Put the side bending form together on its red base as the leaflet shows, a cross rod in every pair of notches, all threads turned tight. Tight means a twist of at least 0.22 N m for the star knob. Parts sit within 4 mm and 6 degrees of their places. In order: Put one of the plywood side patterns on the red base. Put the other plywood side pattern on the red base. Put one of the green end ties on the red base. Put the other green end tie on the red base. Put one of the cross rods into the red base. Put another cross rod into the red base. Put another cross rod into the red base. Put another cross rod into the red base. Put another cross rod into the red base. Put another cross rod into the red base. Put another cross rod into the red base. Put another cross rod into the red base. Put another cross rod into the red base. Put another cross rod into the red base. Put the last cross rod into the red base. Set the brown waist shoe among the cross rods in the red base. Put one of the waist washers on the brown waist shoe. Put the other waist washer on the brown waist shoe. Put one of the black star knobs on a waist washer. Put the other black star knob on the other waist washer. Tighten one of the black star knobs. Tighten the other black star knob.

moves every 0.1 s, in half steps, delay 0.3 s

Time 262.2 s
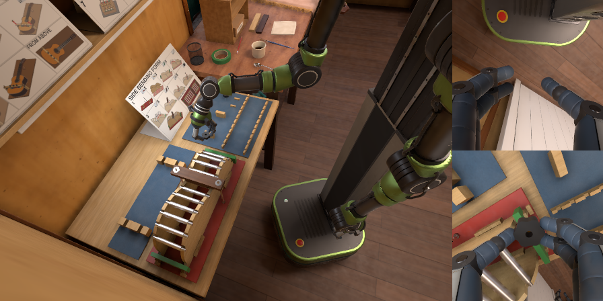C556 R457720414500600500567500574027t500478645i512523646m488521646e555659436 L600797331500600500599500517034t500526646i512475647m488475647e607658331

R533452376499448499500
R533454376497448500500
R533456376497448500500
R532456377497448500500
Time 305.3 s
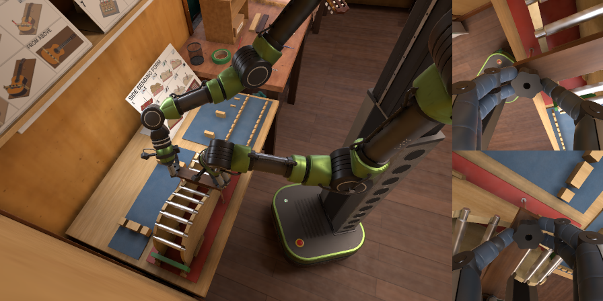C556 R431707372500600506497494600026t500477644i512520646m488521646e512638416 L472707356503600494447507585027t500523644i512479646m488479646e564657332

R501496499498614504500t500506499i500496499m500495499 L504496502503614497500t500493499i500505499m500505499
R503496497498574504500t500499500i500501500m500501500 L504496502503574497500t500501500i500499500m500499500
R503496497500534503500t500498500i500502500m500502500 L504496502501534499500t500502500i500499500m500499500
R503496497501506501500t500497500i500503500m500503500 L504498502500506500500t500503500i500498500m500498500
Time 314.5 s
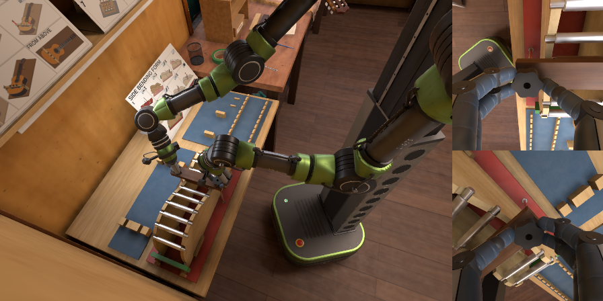C556 R431707372498600505459495591027t500477644i512520646m488522647e504630414 L472707356505600497419506558027t500524644i512479646m488480646e569658332

R503496500499646501500t500511497i500492498 L504498502503648500500i500514495
R503496500500646503500t500513496i500491497m500490497 L504498502503650500500t500482494
R503496500498636504500t500508497i500494498m500493498 L504496502503636497500t500488496i500509497m500508497
R503496497498598504500t500502500i500499500m500499500 L506496503503598497500t500497499i500502499m500502499
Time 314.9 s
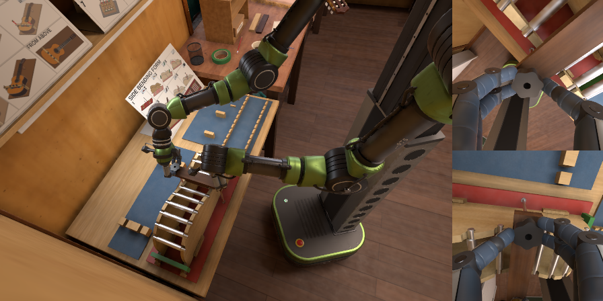C556 R431707372503600506534494594027t500476645i512520646m488521646e516640417 L472707356501600493482507598027t500523644i512479646m488480646e561656332

R503496497498558504500t500499500i500501500m500501500 L504496502501558499500t500501500i500499500m500499500
R503496497500528503500t500498500i500503500m500503500 L504498502501528499500t500503500i500498500m500498500
Rt500496500i500503500m500503500 Lt500504500i500498500m500498500
Ri500503500m500503500
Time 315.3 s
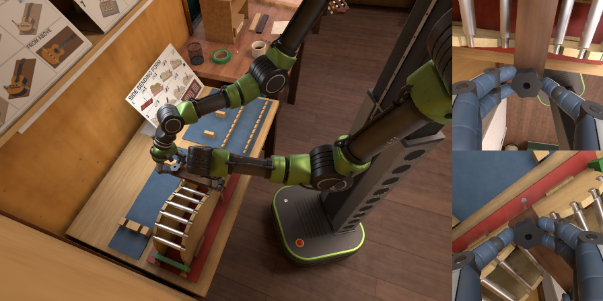C556 R431707372505600503581495558029t500476645i512521647m488523647e522644416 L472707356498600495541506591029t500524644i512477646m488478646e553653333

Rt500498500m500503500 L501498501t500501500m500499500
Ri500502500 Lt500499500
Rt500501500i500501500
hold
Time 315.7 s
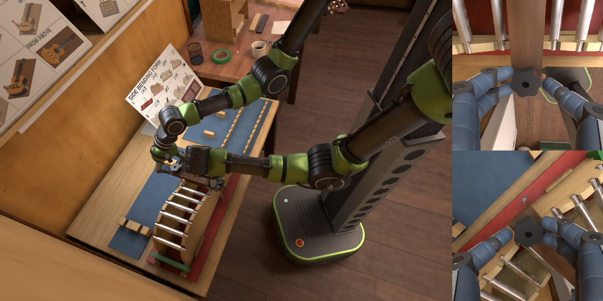C556 R431707372504600503584495554036t500472645i512525647m488526647e522644416 L472707356498600496546505589035t500527644i512475646m488476646e552653333

R501498501500498500500t500499500i500502500m500501500 L503498500500498500500
R504498502500468500500 L503498500500468500500
R504498502500424500500 L500498500500426500500
R504500502500386500500 L500498500499386501500
R504498499500362500500 L501498501500362500500
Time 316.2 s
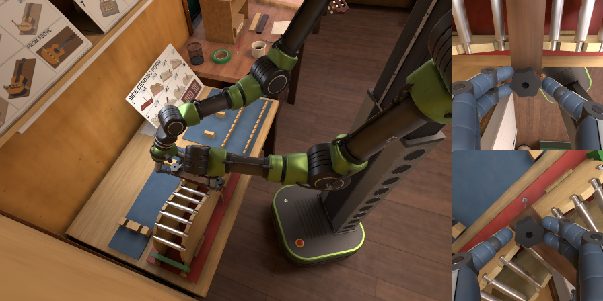C556 R431707372504600503584495555037t500472645i512527647m488527647e522644416 L472707356498600496545505589034t500526644i512475646m488476646e552653333

R503498497497352500500t500500501 L501498501501352501500t500501500i500498500m500498500
R502496496497348500500i500499500m500499500 L501498501501350501500t500502501i500500501m500499500
R500496497497348500500t500504501i500494500m500495500 L500498500500348503500t500498501i500504500m500504500
R501496499497348500500t500505500 L500498500500348503500m500504501
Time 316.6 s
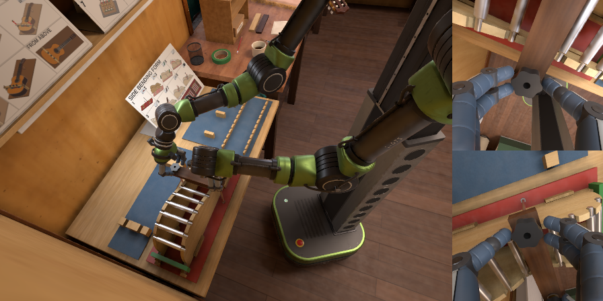C556 R431707372502600506539493592039t500471645i512528647m488528647e516640417 L472707356502600494488506599034t500526644i512475646m488476646e561656332

R504494499496378498500t500506500i500494500m500495500 L500496503501380504500t500496501i500505500
Rt500504499i500498499m500498499 Lt500497499i500502499m500501500
R506496500497492497500t500510497i500494498m500494498 L501498501501490504500t500490497i500507498m500506498
R504496502499550499500t500514495i500490497m500490497 L504498502500542503500t500485494i500512496m500510496
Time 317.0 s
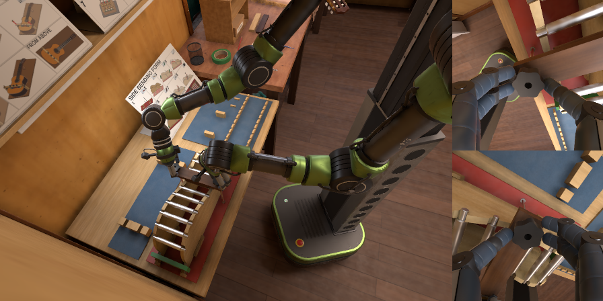C556 R431708372497600507468493595033t500474646i512524647m488524647e506632414 L472707356506600496425507566033t500527645i512477647m488477646e567658332

R503496500500590500500m500490497 L504498502500576500500t500487495i500511496
R503496500500610500500i500491497m500489497 L506496503500594500500t500485495i500513496m500510497
R503496500500618500500t500510497i500493498m500492498 L506496503500600500500t500484495i500513496m500511497
R503496500499620501500t500511496i500492497m500491497 L506496503501602501500t500483495i500514496m500512497
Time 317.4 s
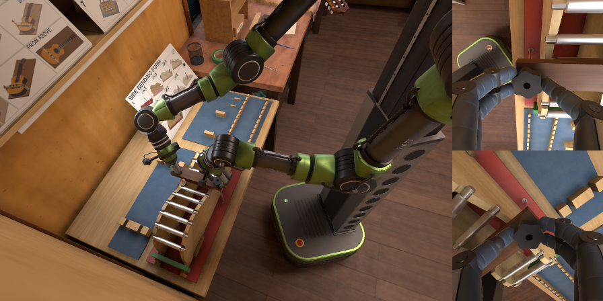C556 R431707372498600505454495589027t500477645i512521646m488522646e505630414 L472707356505600497415505553028t500524645i512479646m488479646e569658332

R503496500499622501500t500512496 L504496502503584500500t500483494
R503496500499620501500t500511496 L503496503503554500500t500484495i500513496m500511497
R503494500499600501500t500505499i500496499m500496499 L503496503501530499500t500492498i500506498m500505498
R504494499500568503500t500499500i500500501m500501500 L504496502500516500500t500501500i500500499m500500499
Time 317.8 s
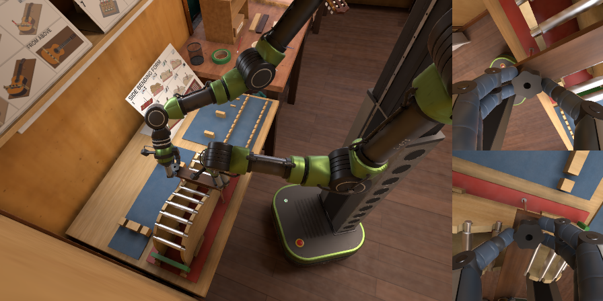C556 R431707372502600506516494599027t500477645i512521646m488522646e515639417 L472707356502600495453506588027t500524645i512480646m488480646e564657332

Rt500498500i500502500m500502500 Lt500502500i500499500m500499500
R504496499500510503500t500497500i500503500m500503500 L504498502500500500500t500503500i500498500m500498500
R504498499500476503500t500497500i500504499m500504500 L501498501500474500500t500504500i500497500m500497500
R503500500500436500500t500497500 L500498500500442500500
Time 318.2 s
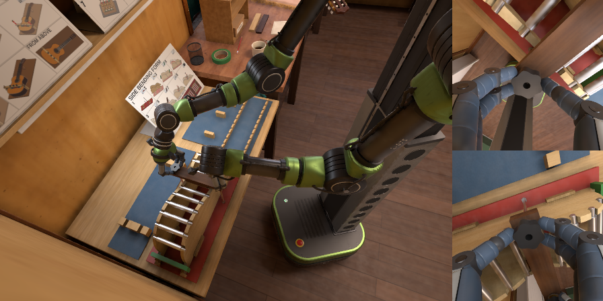C556 R431707372504600504560494580029t500476645i512521646m488523646e519643417 L472707356502600495470505595028t500524645i512478646m488479646e563656332

R503498500500406500500 L500498500500416500500t500501500
R503498500500386500500i500502500 L500498500500402500500t500499500i500499500m500498500
R503498500499380501500 L501500501501418501500t500499500i500498500m500497500
R503496500497376500500m500499500 L501498501500446503500t500500501i500501500m500500501
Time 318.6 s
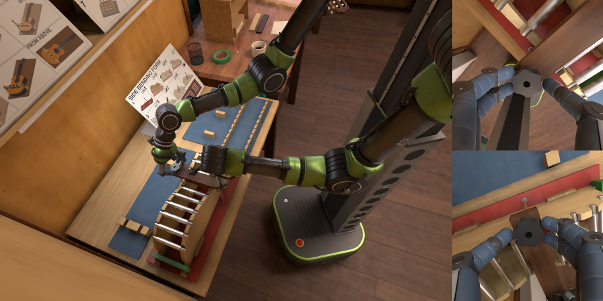C556 R431707372503600505549494587037t500472645i512526646m488527646e517642417 L472707356503600495455506589036t500528645i512475646m488476646e565657332

R503496500497376500500t500504500i500496500m500495500 L503498500500454503500t500497501i500505500m500504500
R504496499499376499500 L501498499499440501500t500496500i500505500
R504496499499402499500t500504500m500495500 L501498499500440500500t500495500i500504500m500505500
R504494499499442499500t500499500i500496500m500496500 L500498500500460500500t500495498i500503499m500503499
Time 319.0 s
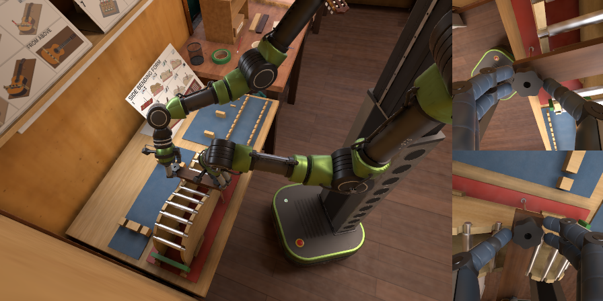C556 R431707372499600506486494599038t500472645i512527646m488527646e508634415 L472707356504600497423505564037t500528645i512474646m488474647e569658332

R504496499499500499500t500503499i500499500m500498499 L501498501501502501500t500487495i500509497m500509497
R504496499500552500500t500512496i500493498m500491497 L504498502499546501500t500480492i500515495m500515495
R503496500500590500500t500521492i500486495m500485494 L504498502499578501500t500482493m500514495
R503496500500610500500t500522492i500485495m500482494 L504498502500594500500t500482494i500516495m500513496
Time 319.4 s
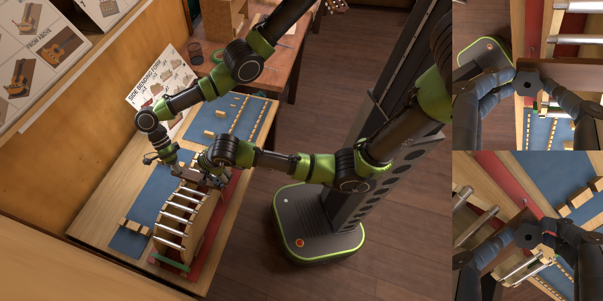C556 R431707372497600504442495581031t500474645i512522646m488523647e501625412 L472707356505600498409506541030t500525645i512477647m488478647e570658333

R503496500499618501500t500515495i500489497m500486496 L503498500501602501500i500515495
R503496500499620501500t500516495 L503498500503602500500t500483494m500512496
R503496500499622501500t500517494i500488496m500485495 L504496502503584500500
R503496500499622501500t500518494i500487496m500484495 L501496501503554500500t500484495i500513496m500511497
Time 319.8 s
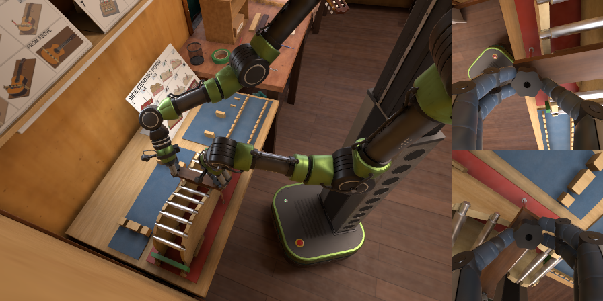C556 R431708372500600506483494598026t500477644i512521645m488522646e510635415 L472707356504600495431506572027t500523644i512478646m488480646e567658332

R503496500499602501500t500509497i500494498m500492498 L501496501501530501500t500492498i500507498m500505498
R504496499499568501500t500499500i500501500m500501500 L501496501500516500500t500501500i500501500m500501500
R504496499t500498500i500502500m500502500 Lt500502500i500499500m500499500
R503496497500510503500t500497500i500503500m500503500 L501498501500500500500t500503500i500498500m500498500
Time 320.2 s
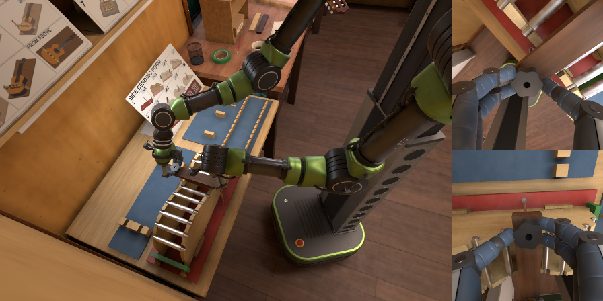C556 R431708372503600505547494588026t500477644i512520646m488521646e518642417 L472707356502600495466505594028t500523644i512478646m488480646e563657332

R503498500501476501500i500503500m500503500 L501498501500476500500t500503500i500497500m500497500
R503498500501436501500t500498500 L501500499500444500500
R503498500500404500500t500500499 L501500499500418500500t500501500
R503498500499386501500t500499500i500502500m500502500 L501500499500402500500i500498500m500497500
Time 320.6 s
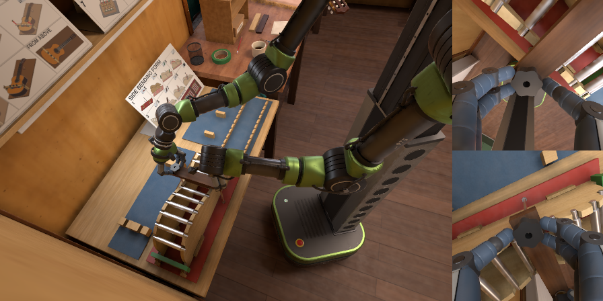C556 R431707372504600504564495577032t500474644i512524646m488524646e520643417 L472707356502600495470505595033t500526645i512475647m488477646e563656332

R503498500497380500500 L501498501501416501500t500501501
R503496500497378500500t500498502i500501501m500499500 L501498501500446503500i500501500m500500501
R501496499497376500500t500502502i500496501m500495500 L501498501500454503500t500496501i500505500m500504500
R504496499499376499500t500503501i500496501 L503498500499440501500
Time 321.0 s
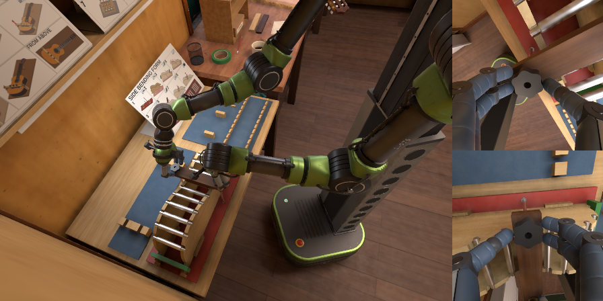C556 R431707372501600506520494598035t500473644i512526646m488526647e513639416 L472707356505600496433506574037t500527645i512473647m488475646e567658332

R504496499499402499500t500505500i500495500m500495500 L501498499500440500500t500495500i500505500m500505500
R507494499499442499500m500498499 L501498499500460500500t500497499i500502499m500502499
R507494499499500499500t500511497i500493498m500493498 L503498500501502501500t500491497i500505498m500506498
R506496500500552500500t500517494i500488496m500487496 L504498502500546500500t500486495i500510497m500510497
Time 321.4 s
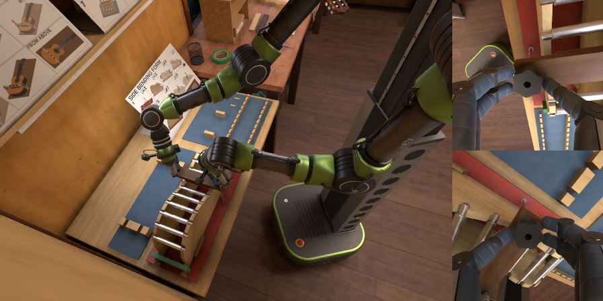C556 R431708372497600505455494589032t500474646i512523647m488523647e502627413 L472707356505600497414506550032t500526646i512477647m488477647e570658333

R503496500500590500500m500486496 L504498502499578501500t500486495i500510497m500510497
R504496502500610500500t500510497i500491498m500489497 L504498502500594500500t500485495i500510497m500510497
R504496502499618501500t500511497m500488497 L504498502501602501500t500486495
R503496500499622501500t500512496i500491497 L504498502501604501500
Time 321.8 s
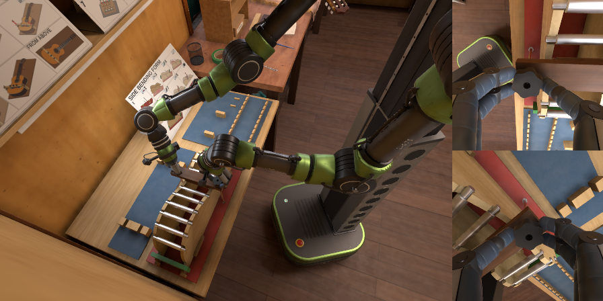C556 R431708372498600505454495589028t500477645i512521646m488523647e505630414 L472707356505600497415506552028t500524645i512479646m488479646e569658332

R503496500499622501500t500514495i500490496m500488496 L504496502501586501500m500509497
R504496499499622501500t500512496i500492497m500489497 Lt500487495i500509497
R504496499499602501500t500506499i500496499m500495499 L504496502503528500500t500494498i500504499m500504499
R503494497499570501500t500499500i500500501m500501500 L504496502501516499500t500501500i500501500m500501500
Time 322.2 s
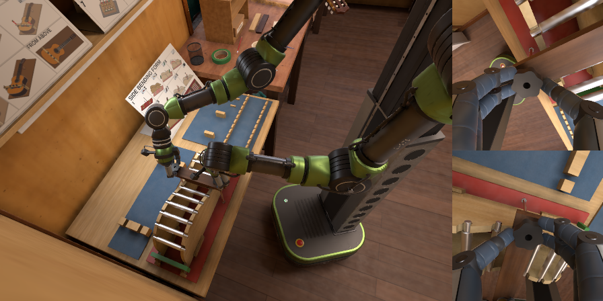C556 R431708372501600506515494599028t500476645i512521647m488522647e515639417 L472708356502600495453506588027t500523645i512479646m488479646e564657332

R503496497500538503500t500498500i500502500m500502500 Lt500502500i500499500m500499500
R503496497500518503500t500497500i500503500m500503500 L503498500500508500500t500503500i500498500m500497500
Rt500496500i500504500m500504500 Lt500503500i500497500m500496500
Rt500497500i500503500m500504500 Lt500503500
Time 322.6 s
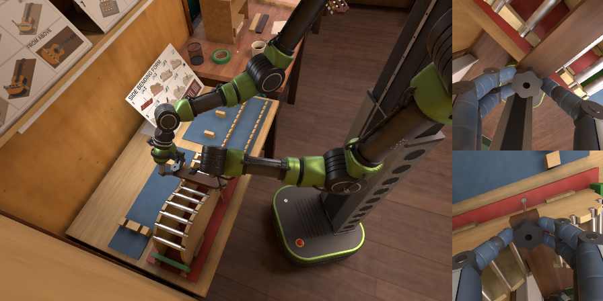C556 R431707372504600504562494579030t500475646i512522647m488523647e520643417 L472707356502600495470505595030t500524645i512477646m488478646e563656332

L501498501500500500500t500501500
Ri500503500 Lt500501500i500498500m500498500
Li500498500m500498500
R504498502500476500500 L503498500500478500500m500498500
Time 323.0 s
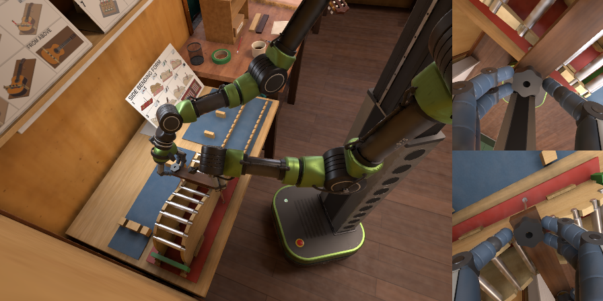C556 R431707372503600504566495575038t500471645i512526647m488528647e520643417 L472707356501600495473505596037t500528645i512474646m488475646e562656332

R504498502500438500500 L501500499500446500500t500501501
R504498502500404500500 L501500499500416500500i500499500
R503496500500384500500 L500498500500400500500i500501500
R501496499497378500500 L501498501500392500500t500495500i500505500m500509500
R501496499497374500500t500501500i500498500m500498500 L499498501500390503500
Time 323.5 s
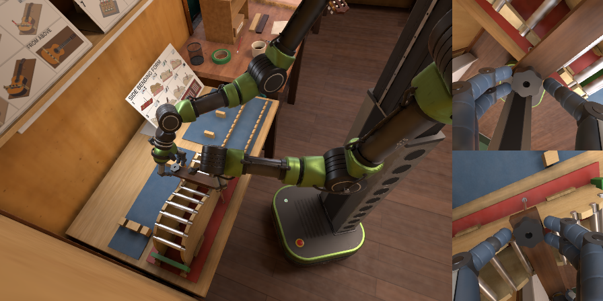C556 R431708372503600505551494586039t500471645i512528647m488528647e518642417 L472707356503600495458505591039t500529645i512473647m488473646e565657332

R503496497497374500500t500505500i500494500m500494500 L499498501500412503500t500494500i500505500m500505500
R504496499497374500500 Lt500500499i500505500m500504500
R506494497499398499500t500505500i500494500m500494500 Lt500501500i500501500m500501500
Rt500499500i500494500m500494500 L503498500501496501500t500488496i500508497m500510497
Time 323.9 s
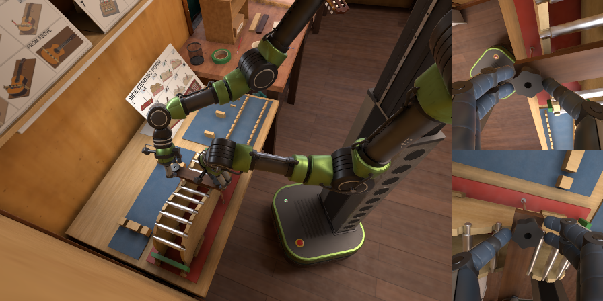C556 R431708372499600506488494599038t500472645i512527647m488527647e508634415 L472707356506600497415506553031t500526646i512476647m488479647e569658333

R506496500t500507498i500494498m500494498 L504498502500528500500t500476491i500516494m500519493
R504496502499494499500t500518493i500486495m500486495 L503498503500568500500t500474489i500519493m500521492
R503496500500524500500t500527488i500479491m500479491 L503498503500604500500t500478491i500517494m500518493
R503496500500558500500 L506498503500626500500t500479492m500517494
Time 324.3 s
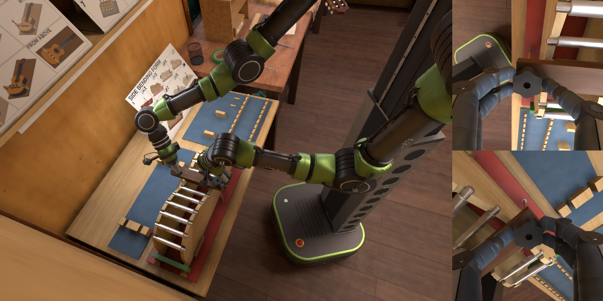C556 R431707372497600504441494581031t500475646i512522648m488523648e500624412 L472707356505600498408505540029t500524645i512478646m488479647e570658333

R503496500501588501500t500526489i500479492m500479492 L506496503501634501500t500478491i500518494m500519493
R503494500499604501500 L506496503501636501500
R503494500499610501500t500526489m500478492 L504496502503612500500t500475490i500520493m500520492
R503494500499612501500 L501496501503572500500t500473488i500522491m500522491
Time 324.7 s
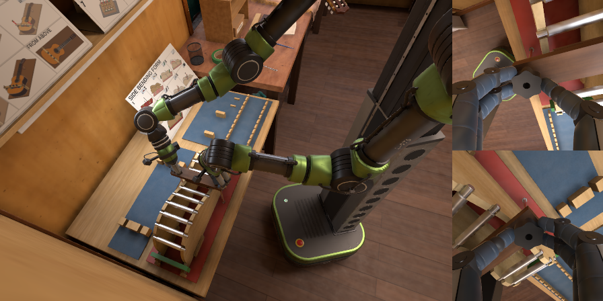C556 R431708372498600505453495588026t500478644i512521646m488521646e504630414 L472708356504600495441507581027t500523644i512479646m488480646e565657332

R503494500499614501500 L501496501503536500500
R503494500499614501500 Lm500521491
R501494499499592501500 Lt500474489
R501494499499560501500
